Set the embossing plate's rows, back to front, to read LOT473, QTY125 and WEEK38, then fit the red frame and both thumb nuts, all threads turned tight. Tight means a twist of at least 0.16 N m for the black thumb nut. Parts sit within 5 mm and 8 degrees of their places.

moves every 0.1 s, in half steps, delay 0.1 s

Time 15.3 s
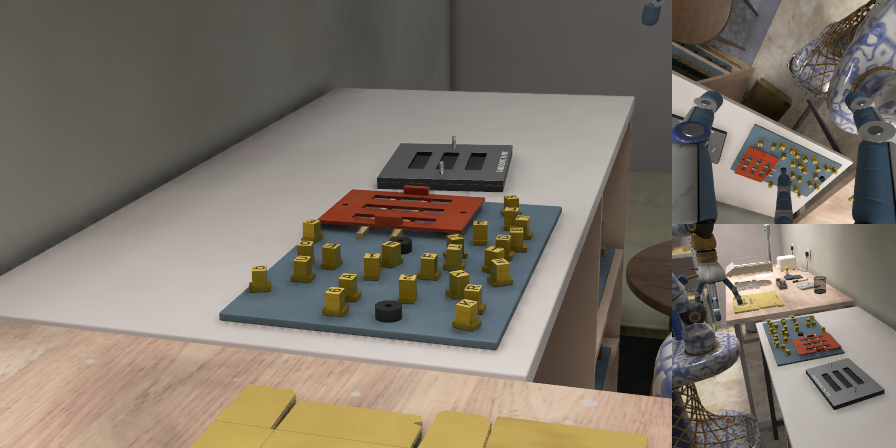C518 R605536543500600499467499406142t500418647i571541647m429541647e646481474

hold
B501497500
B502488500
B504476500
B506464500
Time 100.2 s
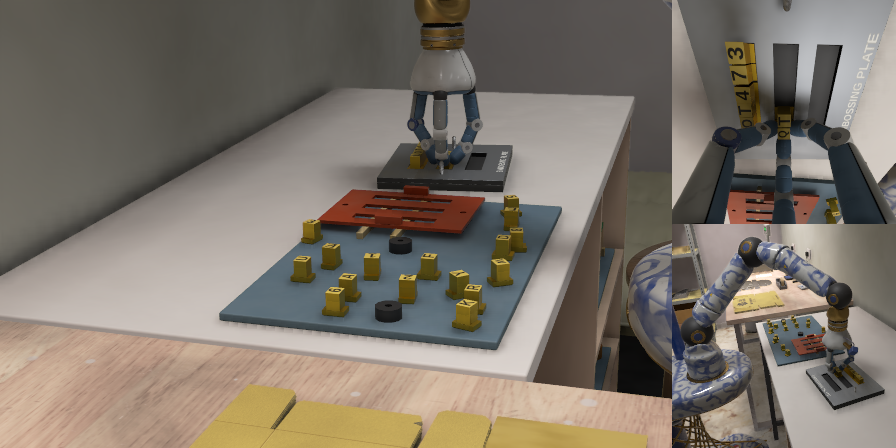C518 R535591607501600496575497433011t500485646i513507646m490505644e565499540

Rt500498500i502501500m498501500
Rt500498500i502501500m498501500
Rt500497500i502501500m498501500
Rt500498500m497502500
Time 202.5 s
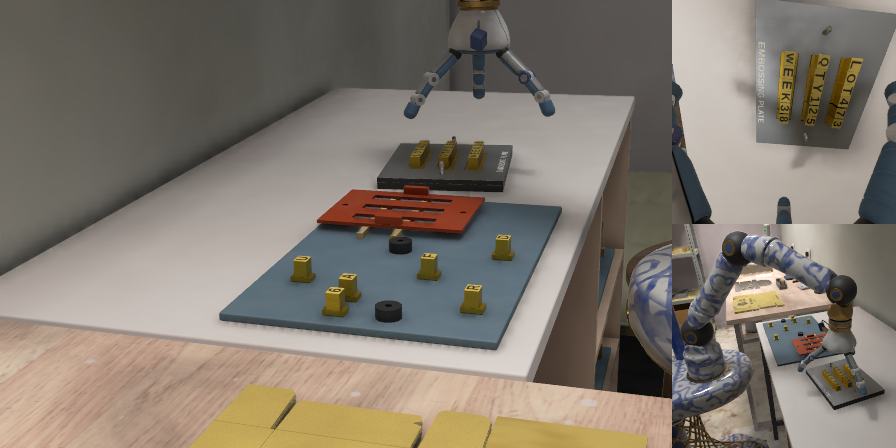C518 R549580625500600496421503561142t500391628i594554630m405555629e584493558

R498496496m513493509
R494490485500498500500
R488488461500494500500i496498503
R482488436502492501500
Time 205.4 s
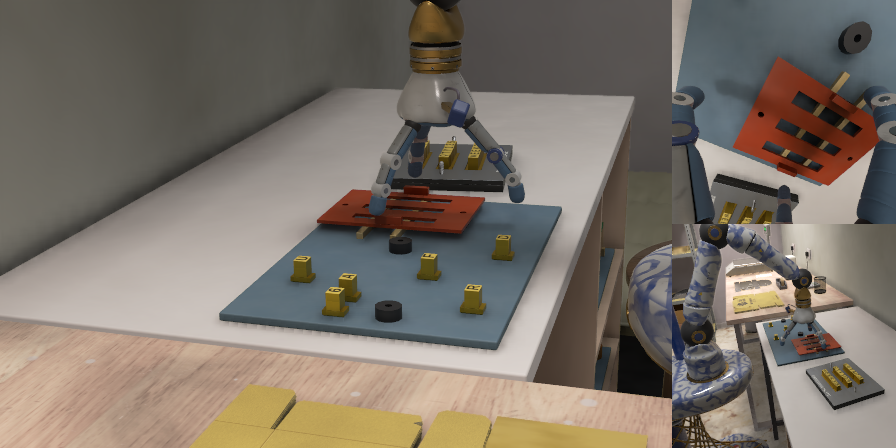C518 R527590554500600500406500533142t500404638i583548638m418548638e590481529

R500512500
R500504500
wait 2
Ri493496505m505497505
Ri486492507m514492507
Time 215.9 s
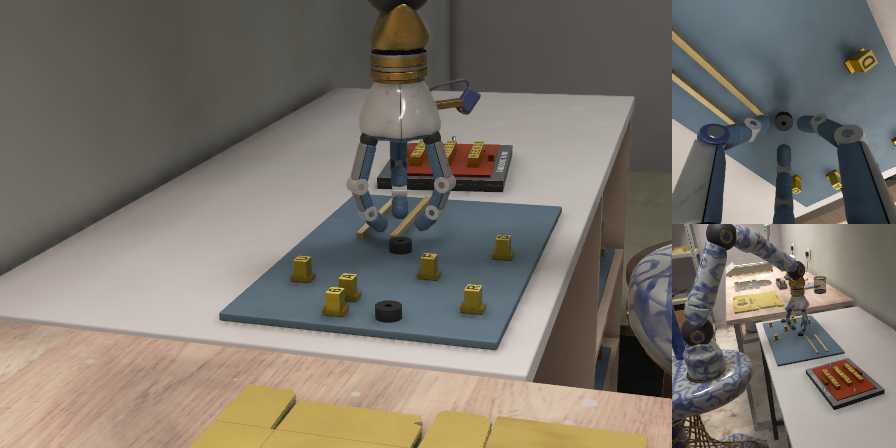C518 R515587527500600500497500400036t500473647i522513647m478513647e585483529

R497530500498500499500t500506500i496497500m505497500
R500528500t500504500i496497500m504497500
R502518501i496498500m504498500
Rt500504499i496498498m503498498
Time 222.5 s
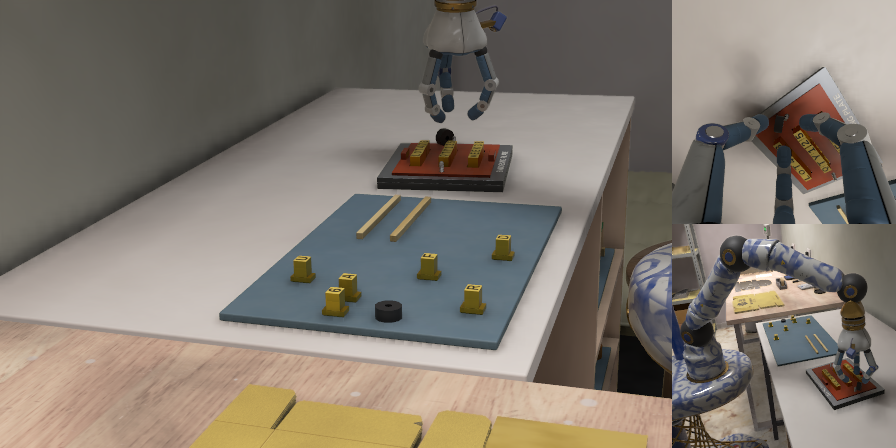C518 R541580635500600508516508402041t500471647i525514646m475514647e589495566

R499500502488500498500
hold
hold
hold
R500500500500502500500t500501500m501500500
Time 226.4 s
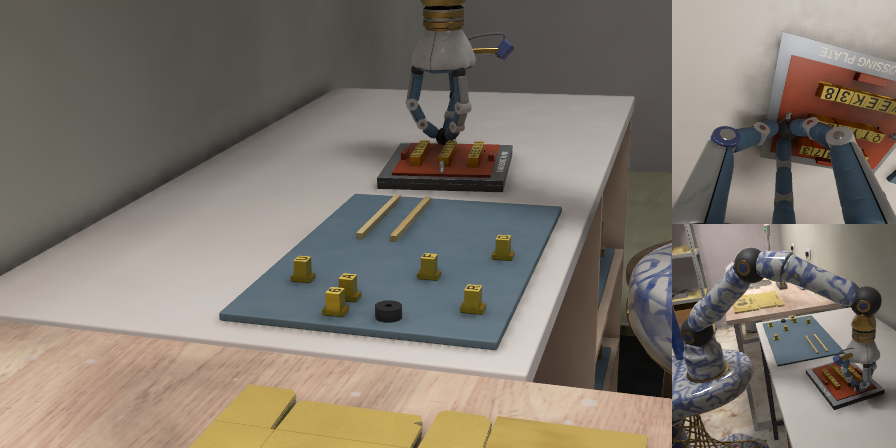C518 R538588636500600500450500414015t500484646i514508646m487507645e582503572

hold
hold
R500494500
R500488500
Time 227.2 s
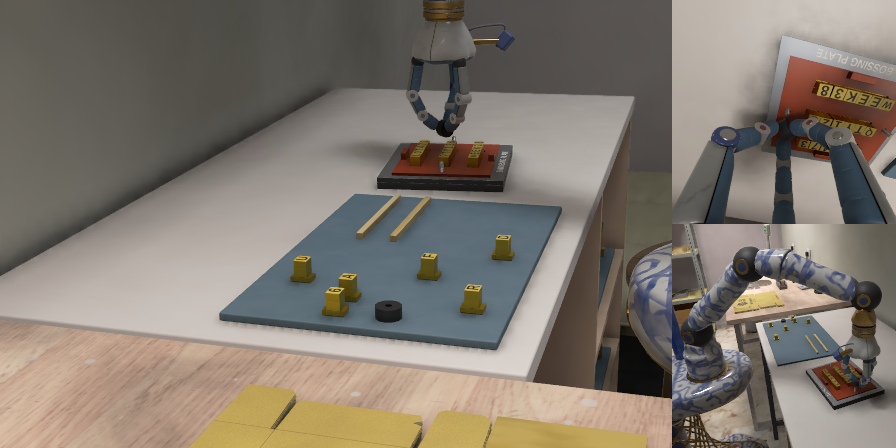C518 R538584636500600500449500414015t500484646i514508646m487507646e582502571

R508490512487532494500
R512494517479544494500
R518498522472560493500i493496496m507498497
R521504525468570495500t500506497i492495495m508497496
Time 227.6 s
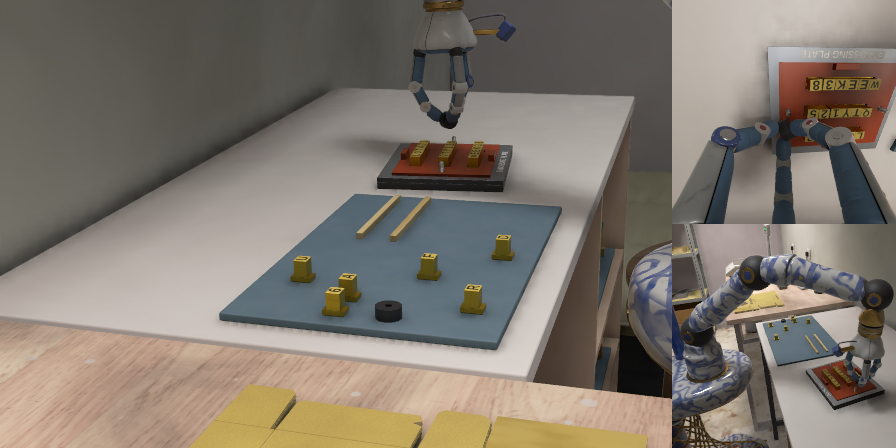C518 R540582638503599488429494430015t500484646i514508646m487507646e581508576

R527508527464576499500t500507497i491494495m509497496
R530512527463580504500i490494495m509496496
R534516525464578509500t500507497
R534520522467576515500
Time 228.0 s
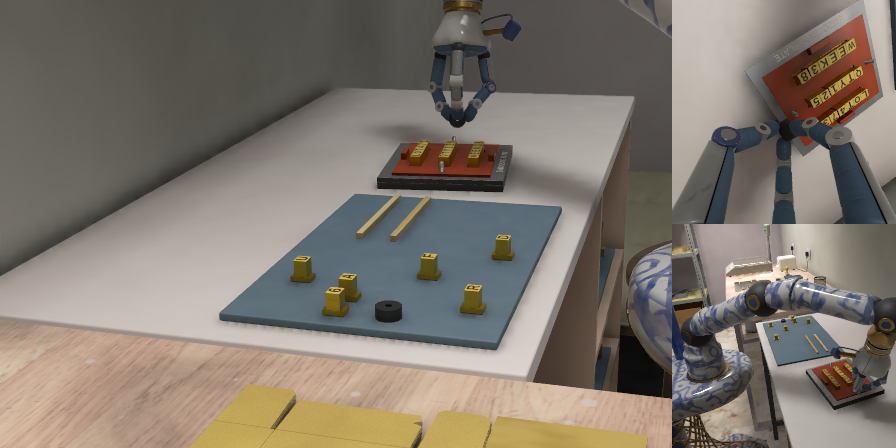C518 R544583643490593466404482480014t500485646i514507645m488507645e584523589

R533522519472570516500i489494494
R530524514477562515500
R524526509483550515500
R516524505490536512500
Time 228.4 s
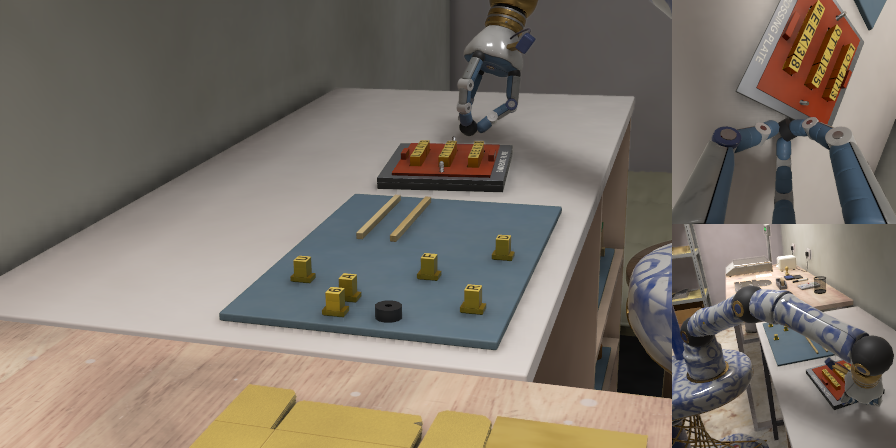C518 R550588646462584460409473531013t500485645i514507645m488506645e595523594

R510518503494522508500t500506497i491495495m506498497
R506514502t500505498i493496496m505499498
R502506501499502502500t500504498m504500498
hold
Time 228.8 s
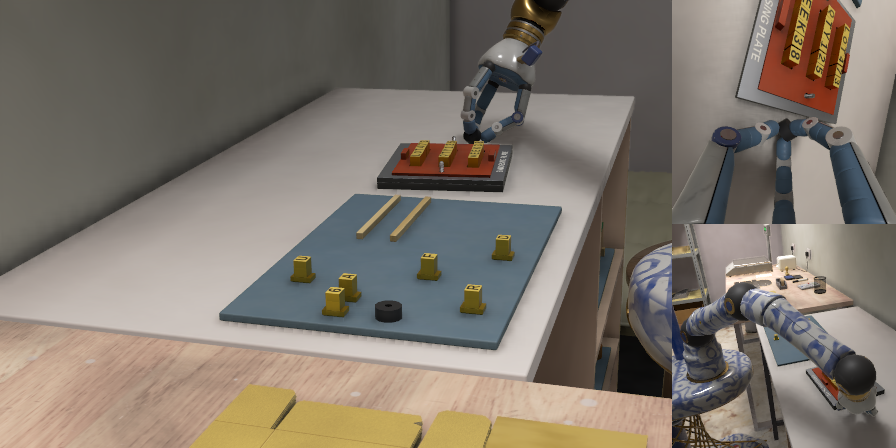C518 R552592647453580463415470544014t500485646i514508645m488507645e600520594

R501500498m504499498
hold
R500500500
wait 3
R500502500
R500506500
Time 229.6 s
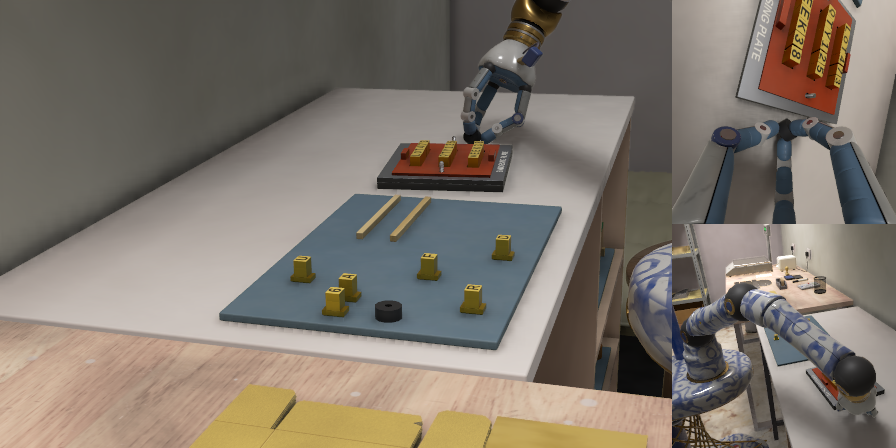C518 R552592647452580463415470544015t500485645i514508645m487508645e600520594

R500508500
R500508500
R500508500
R500508500
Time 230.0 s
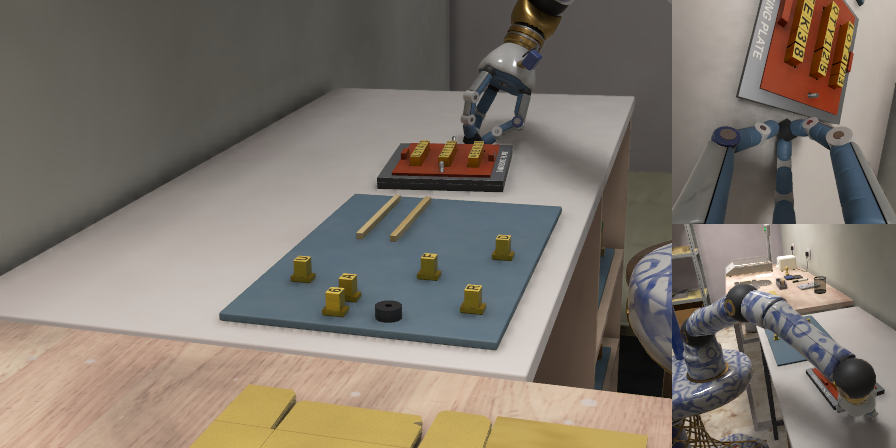C518 R552593647452580463415470544015t500485645i514508645m487508645e600521595

R500506500
R500506500
R500500500
hold
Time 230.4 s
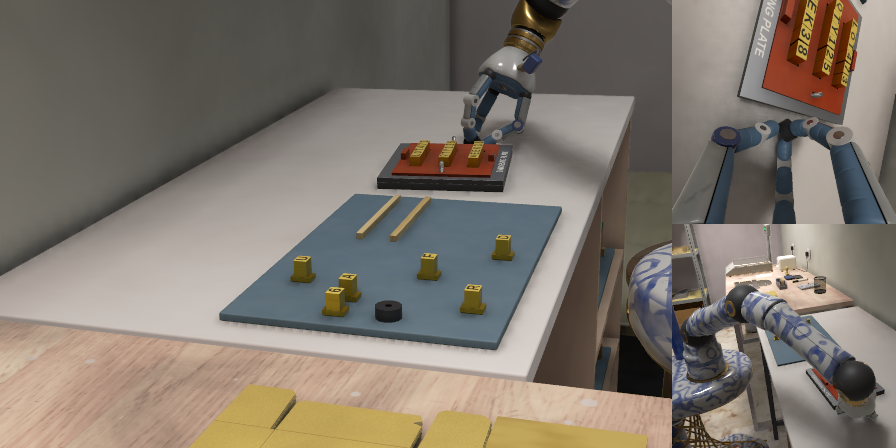C518 R552595647452580463415470544014t500485645i514508645m487508645e600521595

hold
hold
hold
hold
R500498500t500503499i495497498m503498499
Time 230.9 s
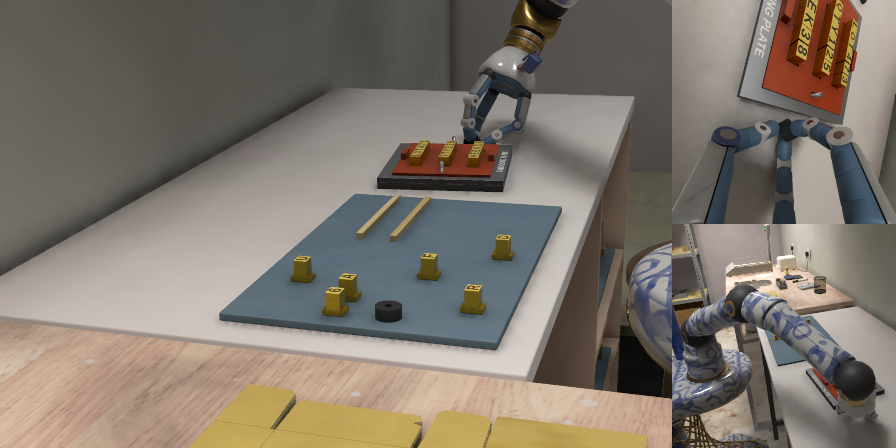C518 R552594647452580463415470544014t500485645i514508645m487508645e600521595

Rt500501500i499499500m501500500
R500498500t500499500i501500500m499500500
Rt500499500i501501500m499501500
Rt500498499i502501499m498501499
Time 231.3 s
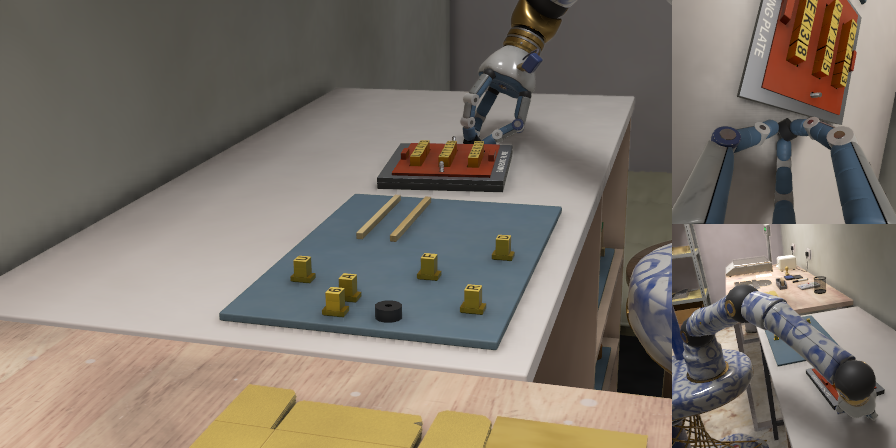C518 R552594647452580463415470544017t500484646i515508645m486508646e600521595

Rt500497500m498502500
Rt500492500i506504500m493504500
Rt500488501i510506501m489507501
Rt500489501i509505502m490506501
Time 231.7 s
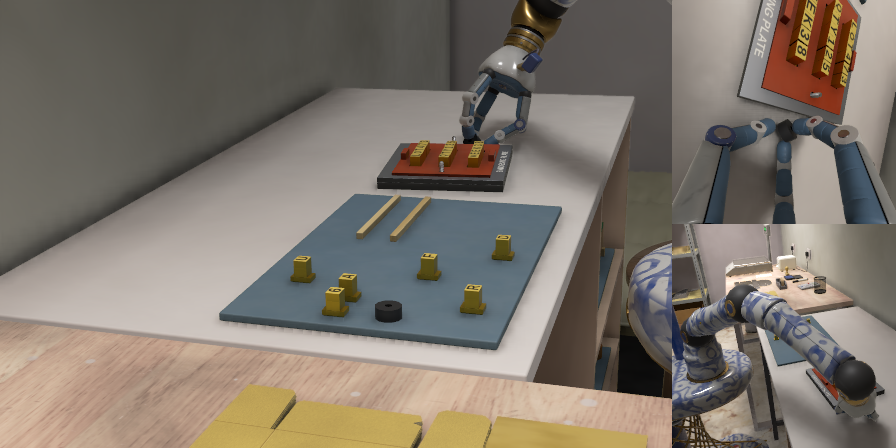C518 R552594647452580463415470544026t500479646i519511645m482510646e600521595

Rt500490501
Rt500492502i503502501m496502501
Rt500492501m496501500
Rt500492502m496501501
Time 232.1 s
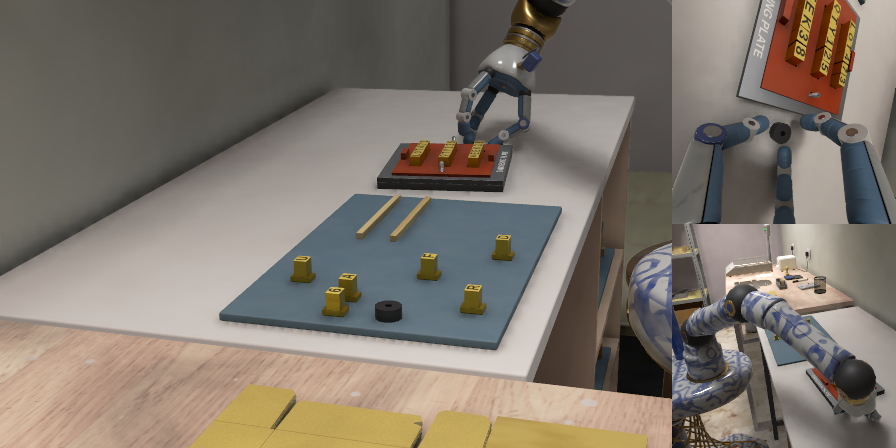C518 R552594647452580463415470544042t500472645i526515647m475515646e600521595

R503500500t500492502
R504498501t500492502m496501501
R506498502t500493502
R505494504503498500500m499500500
R503486503508492496500m501500500
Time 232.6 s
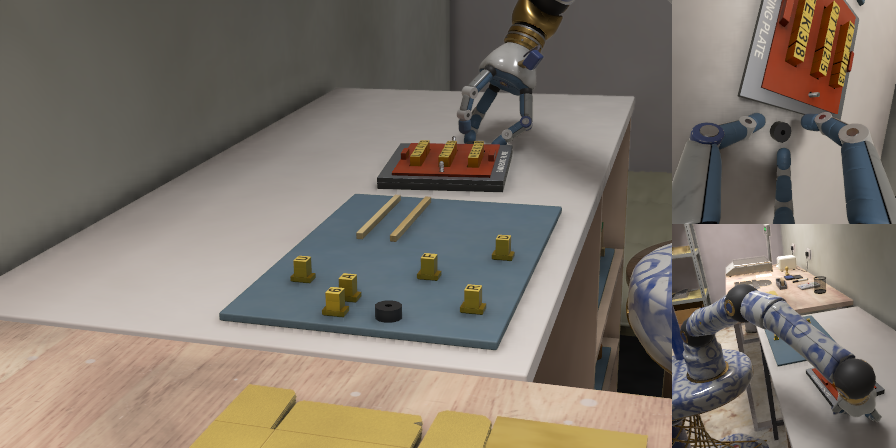C518 R552593647452580463415470544048t500467647i526515647m471516647e600521595

R502480501516482490500t500499501
R495480496528468481500t500504499
R491484495537456476500t500505499
R488488493544448471500m501500500
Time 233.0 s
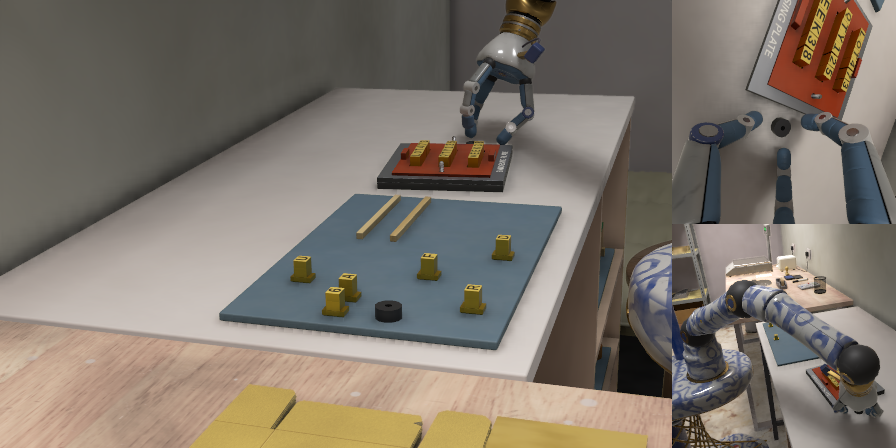C518 R553590648462586467409472530050t500464648i526515647m472516647e597518592

R491490492545448470500
R494492492543450473500t500501500
R497496495537456476500
R497498497528468481500
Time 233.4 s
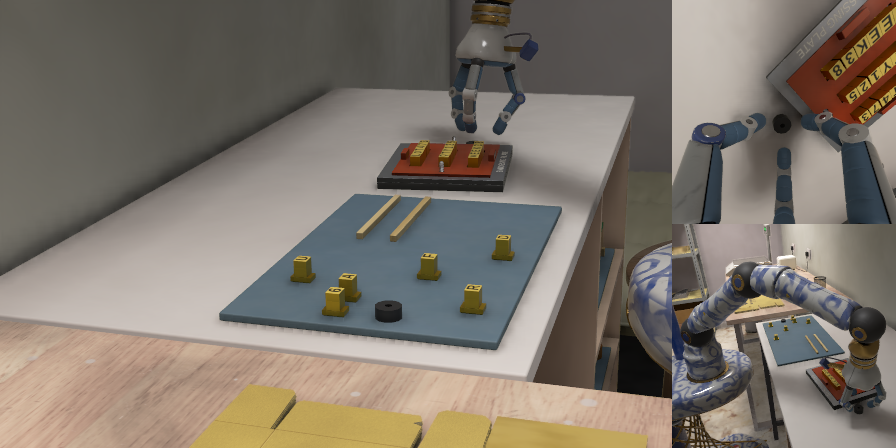C518 R552589647490599487401488488047t500468647i526515647m473516647e589509582

R497498497519480487500
R498500499509490495500
hold
hold
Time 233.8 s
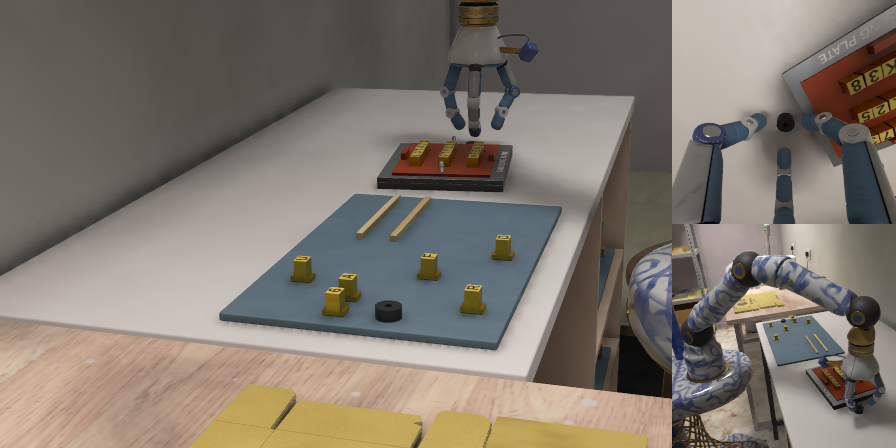C518 R552588647500600500404500471046t500469647i526515647m473516647e585505576

hold
hold
R500498500500498500500t500504500i497498500m504498500
R500500500500492500500t500504499i496498499m504497499
R500500500500476500500t500502500i498499500m502498500
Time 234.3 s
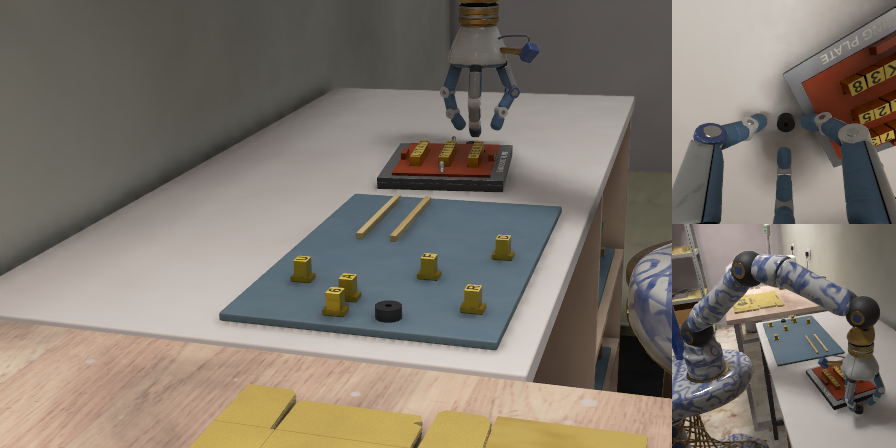C518 R552588647500600501405500469043t500470647i525515647m474515647e585504576

R500500500500460500500t500503499i497498499m503498499
R497498500500442500500t500506498i493496497m508496497
R496498499500428500500t500502500i498499500m502499500
R497500500500422500500t500499501i502501501m498501501
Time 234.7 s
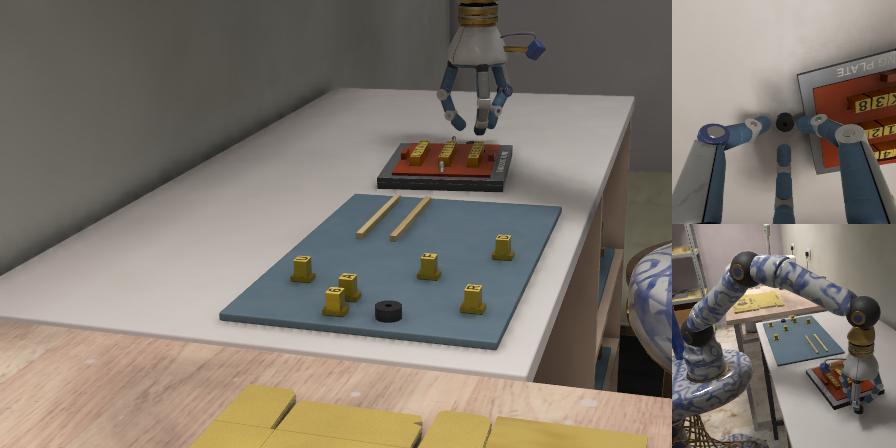C518 R551588647500600500420500440031t500475645i520512645m480512645e587504577

R497500500500420500500
R497500500500428500500
R497500500500440500500
R500502500500458500500
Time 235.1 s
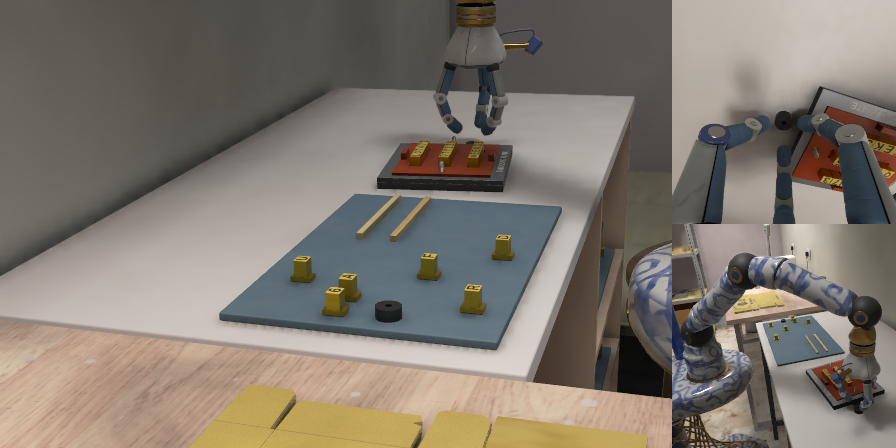C518 R551588647500600500462500407038t500473647i523514646m477513647e589505579

R500506500500476500500
R500506500500490500500
R500504500
hold
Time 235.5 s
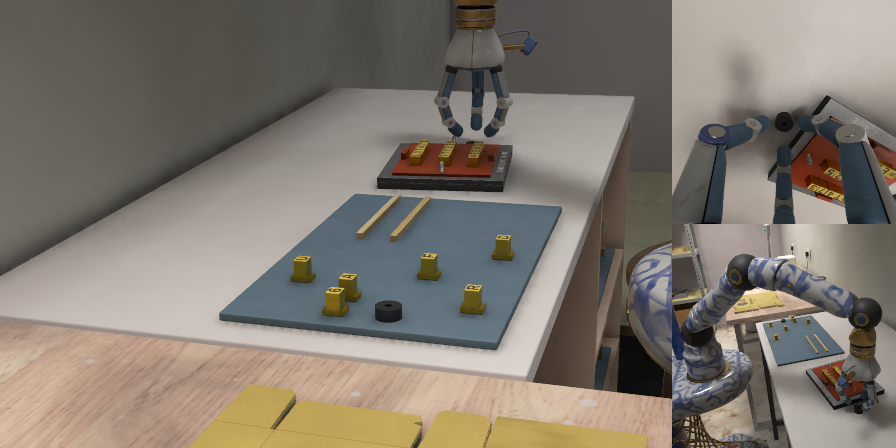C518 R551589647500600500477500403038t500473647i523514646m477514647e590505580

hold
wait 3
R498510499
R498522499
R498528499
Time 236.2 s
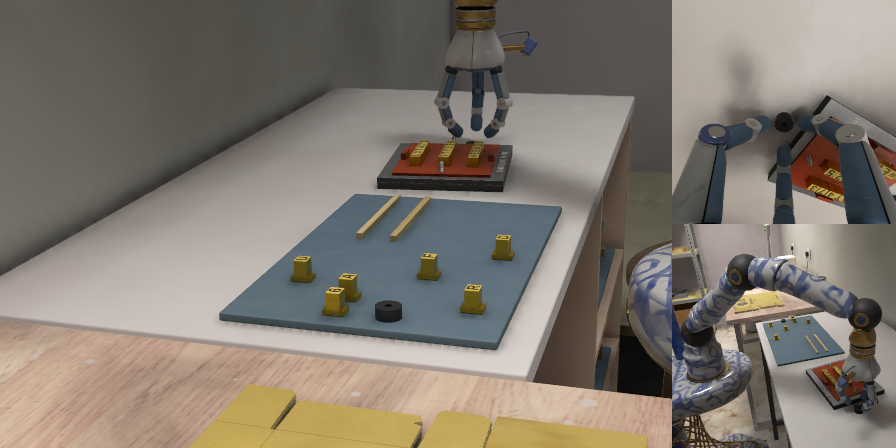C518 R551590647500600500477500403038t500473647i523514646m477514647e590505580

R500524500
R500516500
R500508500
R500504500
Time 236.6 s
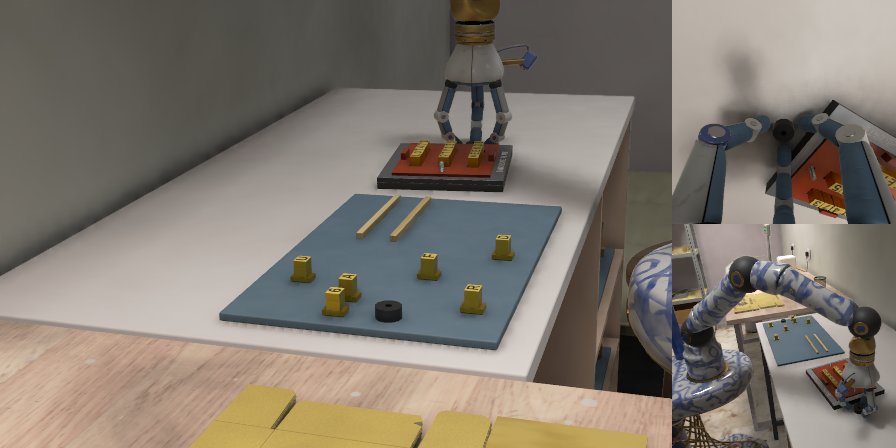C518 R550595647500600500477500403038t500473647i523514646m477514647e590507581

hold
hold
Rt500506500i496497500m505497500
Rt500511500i491495500m509495500
Rt500503499i497498499m504498499
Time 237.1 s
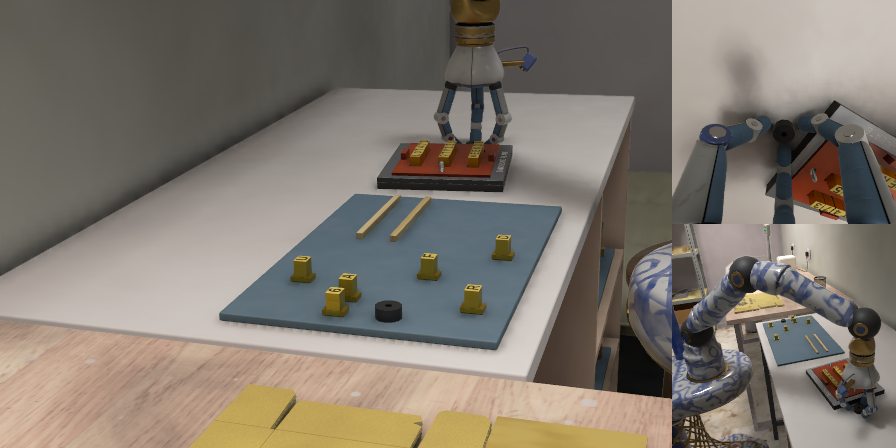C518 R550595647500600500477500403034t500476647i522513646m478513647e590507581

Rt500507497i491495496m509495496
Rt500510496i487492494m513492494
Rt500509497i489494496m511494496
hold
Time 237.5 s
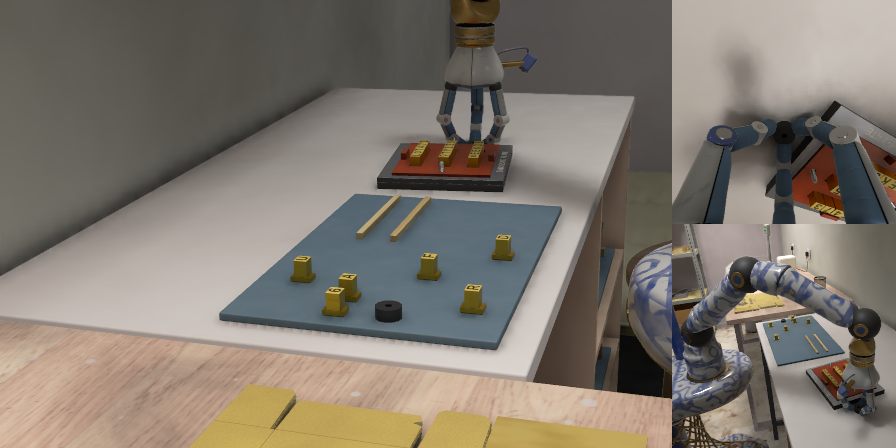C518 R550596647500600500477500403021t500482646i516509645m484509645e590507581

hold
Rm510494495
Rt500508497i490494495
Ri489494495
hold
Rm511494495
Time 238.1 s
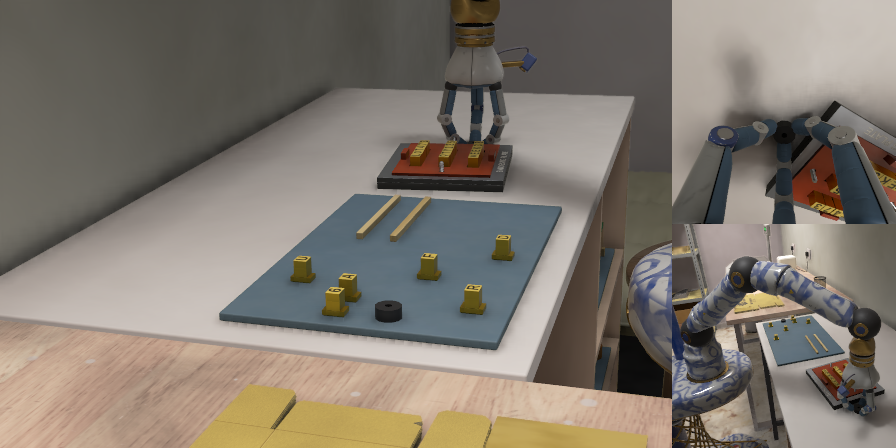C518 R550596647500600500477500403020t500482646i516509646m485509646e590507581

R500496500t500509496m511494494
R500490500
R500472500
R500450500502498501500
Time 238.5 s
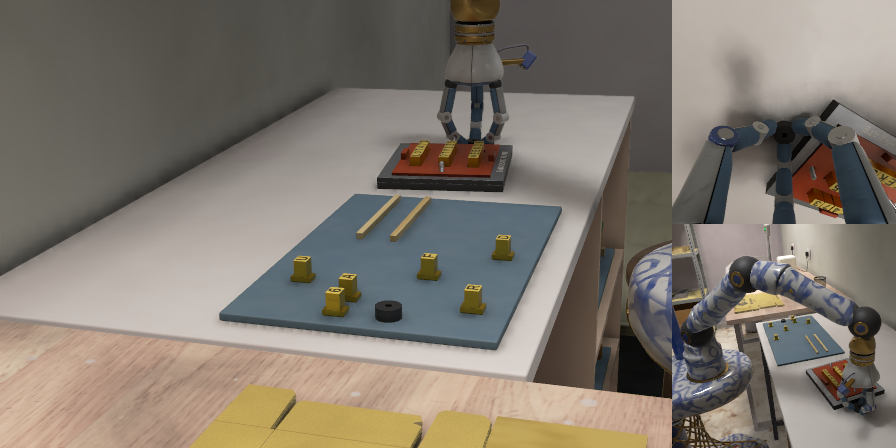C518 R550594647500600500477500403020t500482646i516509646m485509646e590507581

R498436496502496501500
R493438489500490500500
R484454479498480499500
R475474467498468499500
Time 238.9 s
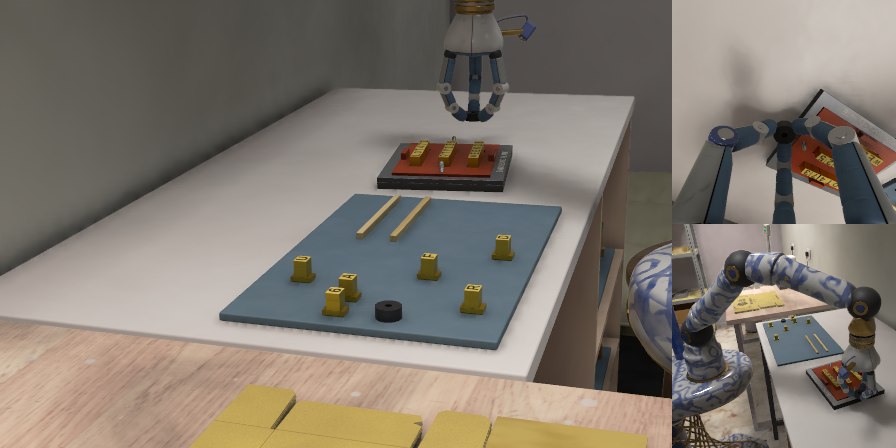C518 R549582645500600500482500402020t500482646i516509646m485509646e591503578

R470492458500462500500
R470500455500460500500
R473508463500468500500
R483514476500478500500
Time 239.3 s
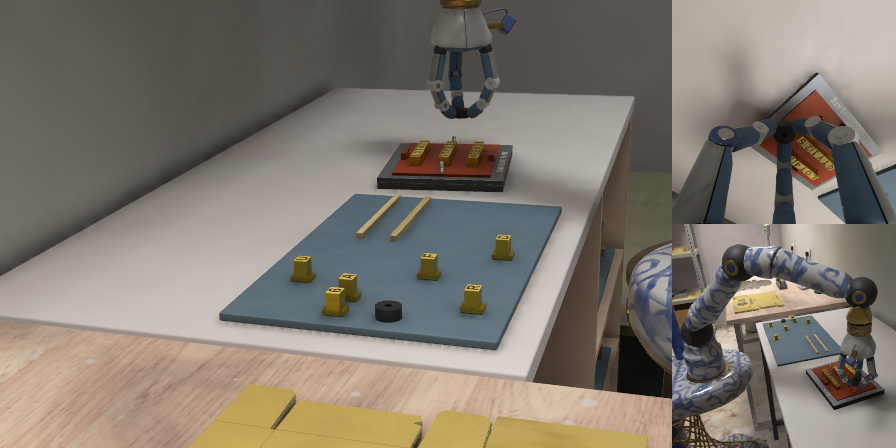C518 R543581637500600500508500400020t500482646i516509646m485509646e591500574

R490516487500488500500
R497512495
R500508500
hold
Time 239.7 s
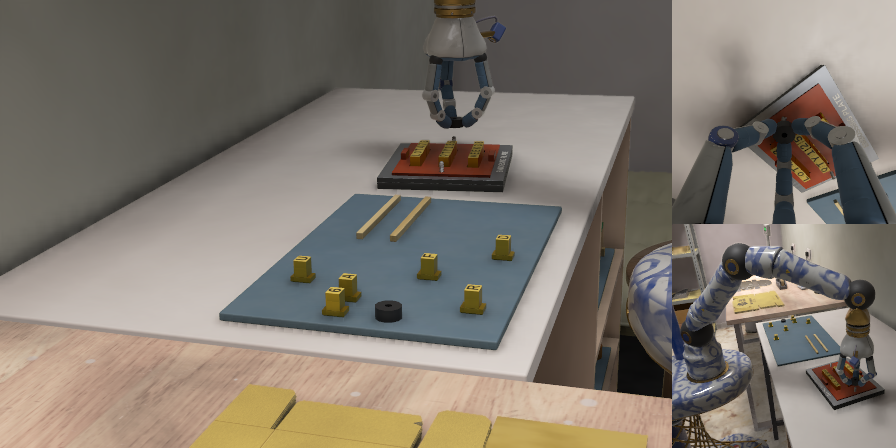C518 R542584635500600500516500401020t500482646i516509646m485509646e590499573

R500500500
Ri488494494m510493495
hold
hold
